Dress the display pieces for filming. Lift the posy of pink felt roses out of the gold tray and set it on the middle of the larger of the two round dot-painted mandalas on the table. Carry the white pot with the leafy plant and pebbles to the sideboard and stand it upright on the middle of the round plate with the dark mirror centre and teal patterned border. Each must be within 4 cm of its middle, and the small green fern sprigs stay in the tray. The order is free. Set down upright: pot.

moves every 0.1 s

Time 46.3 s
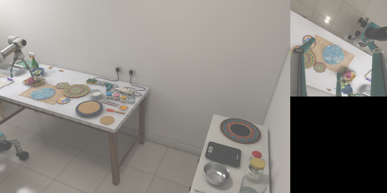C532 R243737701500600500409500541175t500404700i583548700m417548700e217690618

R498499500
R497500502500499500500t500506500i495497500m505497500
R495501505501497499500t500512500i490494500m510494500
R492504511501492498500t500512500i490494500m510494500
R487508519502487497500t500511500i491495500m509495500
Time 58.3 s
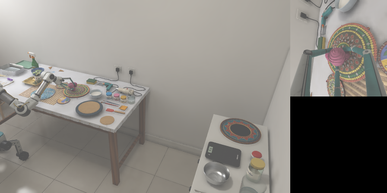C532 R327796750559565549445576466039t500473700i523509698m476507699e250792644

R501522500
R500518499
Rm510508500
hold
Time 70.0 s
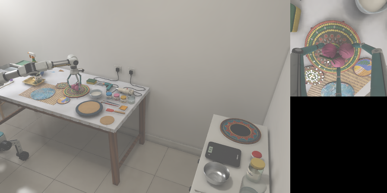C532 R337796750500600500461500408107t500438700i551529699m449529699e264721694

R480504518
R486509511
R492512506
R494511502
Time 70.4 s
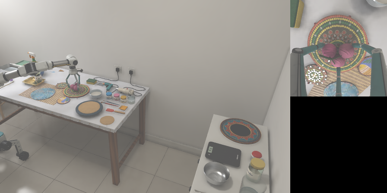C532 R332799755500600500461500408106t500438700i551529699m450529699e264721694

R496511500
hold
R498503499
R498500499
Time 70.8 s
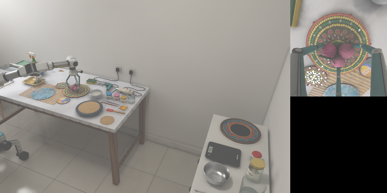C532 R332801755500600500461500408106t500438700i551529699m450529699e264722693

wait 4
Ri497497500m503497500
R498498499
R499498499
hold
hold
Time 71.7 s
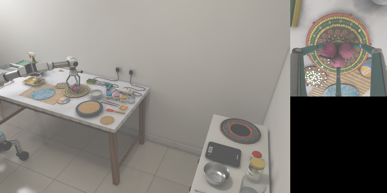C532 R332802755500600500461500408105t500438700i551528699m450528699e265723694

Rm503499500
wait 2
Rt500501500i498499500m502499500
Rt500501500i499500500m500499500
Rt500499500i501500500m499500500
Rt500498500i502501500m498501500
Rt500497500i502501500m498501500
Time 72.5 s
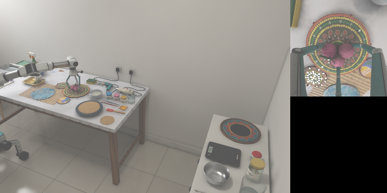C532 R332802755500600500461500408109t500437700i552529699m449529699e265723694

Rt500497500i503502500m497502500
Rt500494500i506504500m493505500
Rt500496500
Rt500499500
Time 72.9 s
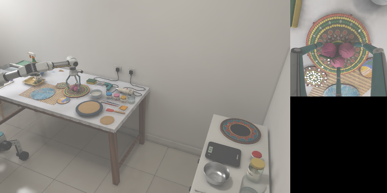C532 R332802755500600500461500408121t500431700i558533699m443533699e265723694

hold
Rt500501500
hold
R497496499
R497491499
R497484499
R497477499
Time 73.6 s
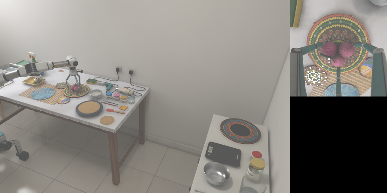C532 R332800755500600500461500408122t500432700i558533699m442533699e264722694

R495468499
R494458500
R490449502
R484445505
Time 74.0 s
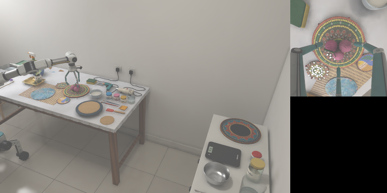C532 R331789756500600500461500408122t500432700i558533699m442533699e263717695

R476449508500503500500
R468458511500508500500
R460469514500513500500e494482495
R449479519500518500500e495484490
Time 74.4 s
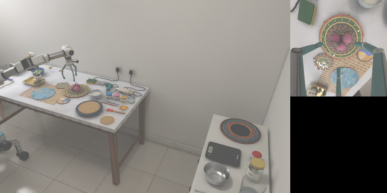C532 R323775759500600500455500411122t500432700i558533699m442533699e260710693

R440485523500521500500
R434488525500522500500
R431489527500522500500
R430489527500522501500
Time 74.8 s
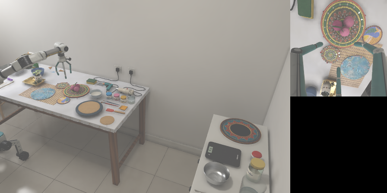C532 R305771767501600500436501423122t500432700i558533699m442533699e257703689

R431489527500523501500
R431489527500523501500
R431489527500523501500e488484512
R431490527501523501500
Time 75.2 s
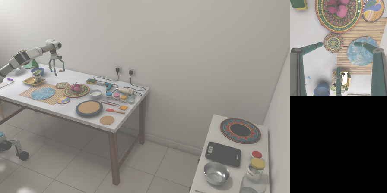C532 R283768776501600500419501441122t500432700i558533699m442533699e253696690

R432490526501523501500
R436492525501524501500
R438493524500523500500e489490520
R439495524500520500500e494498522
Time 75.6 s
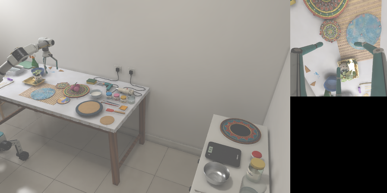C532 R263766784501600500407501463122t500432700i558533699m442533699e248690695

R438497525500516501500e498505524
R436499526500513501500e499509529
R435500527500511501500e500512531
R435502527500509500500e499514536
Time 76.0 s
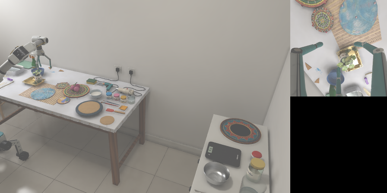C532 R244765793501600500402500479122t500432700i558533699m442533699e246691703

R439503526500508500500e498514535
R446504523501507500500e498514532
R457503518501506501500e498513527
R469502512501505501500e498509519
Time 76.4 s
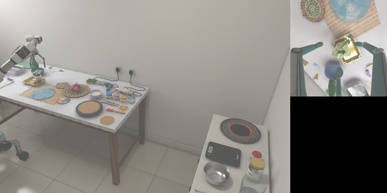C532 R227767801501600500401501487122t500432700i558533699m442534699e245694713

R480501507e498506514
hold
R494499501
hold
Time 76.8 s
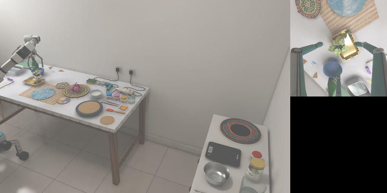C532 R222767803500600500401500490122t500432700i558533699m442533699e245695716

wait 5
R500499500
hold
hold
hold
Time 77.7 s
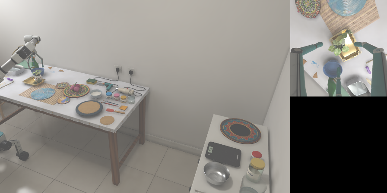C532 R222768803500600500401500489122t500432700i558533699m442533699e245695716

hold
R499504500t500505500i495498500m505497500
R499511500500499500500t500511500i490495500m509495500
R500525501t500503500i495497500m505497500
R500536501500498500500t500509500i488493500m512493500
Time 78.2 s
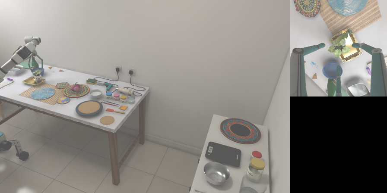C532 R222771803500600500401500489106t500440700i551529699m449529699e245696716

R499546501t500503500i498499500m503499500e509519508
R499550501t500508500i492495500m508496500e510522509
R499550500t500499500i503502500m497502500e509521509
R499546499e509521508
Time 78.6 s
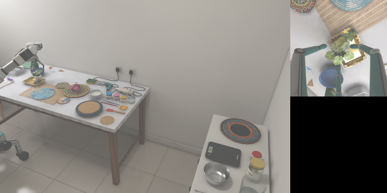C532 R223788804500600500401500488095t500445700i546526699m454527699e248701718

R499540499
R498534499
R499527499
R498519499
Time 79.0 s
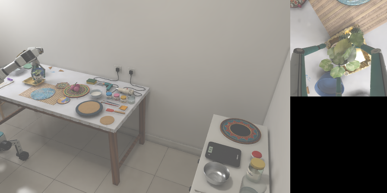C532 R223799804500600500401500488099t500443700i548528699m452528699e249705720

R499511499
hold
hold
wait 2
Rt500503500i497498500m503498500
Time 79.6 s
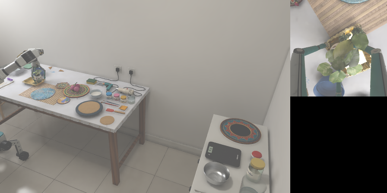C532 R223801804500600500401500488099t500443700i548528699m452528699e250706721

Rt500505500i495497500m504497500
Rt500505500m504497500
Rt500505500i495497500m505497500
Rt500505500i496497500m505498500
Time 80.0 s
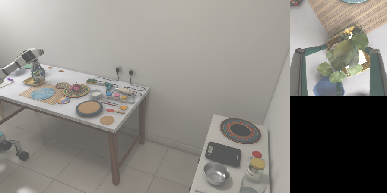C532 R223801804500600500401500488087t500449700i543525699m457525699e250706721

Rt500505500i496497500m504498500
Rt500505500i496498500m504498500
Rt500505500i499500500m504497500
Rt500505500m504497500
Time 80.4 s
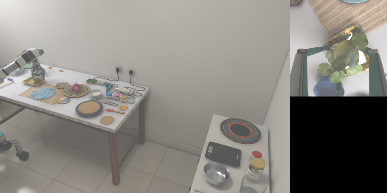C532 R223801804500600500401500488076t500456700i540523699m462522699e250706721

Rt500505500m504498500
Rt500505500m504498500
Rt500505500m504498500
Rt500505500m500500501
Rt500506499i492495499m507496499
Rt500511497i483490497m516490496
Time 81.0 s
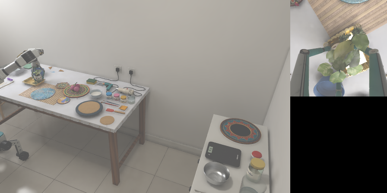C532 R223801804500600500401500488069t500463700i540523699m466520700e250706721

Rt500517496i476486496m523486494
Ri477487496m522487494
R498497499m522488495
R498496498i478488496
R498495498
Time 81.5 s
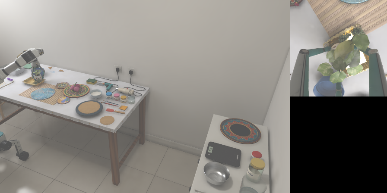C532 R222801803500600500401500488067t500464699i539523699m467519699e250706720

R499494497
R499494497
R499495496
R498496496
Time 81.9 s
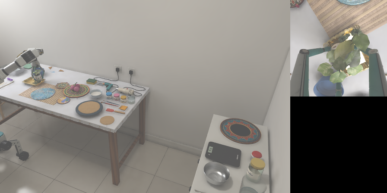C532 R223800803500600500401500488067t500464699i539523699m467519699e250706720

R498497496
R498497498
hold
Rt500515497m523489495
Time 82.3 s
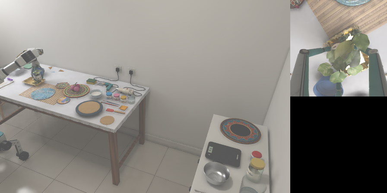C532 R222800802500600500401500488067t500464699i539523699m467519699e250706719

R498497501
hold
R497496502
R495493503
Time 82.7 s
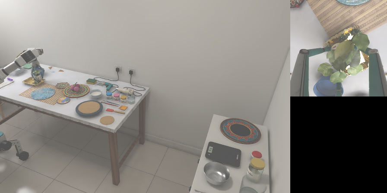C532 R222799803500600500401500488067t500464699i539522699m467519699e250705719

R494488503
R494481502
R495474501e497496501
R496463501e496492498
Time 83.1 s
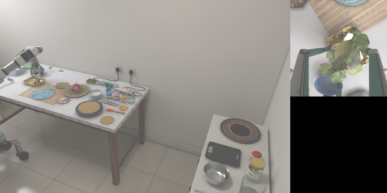C532 R221794804500600500401500488067t500464699i539522699m467519699e249704720

R498452500i477489496e495488495
R501444499e493484494
R505441496e495485491
R518448491e500490486
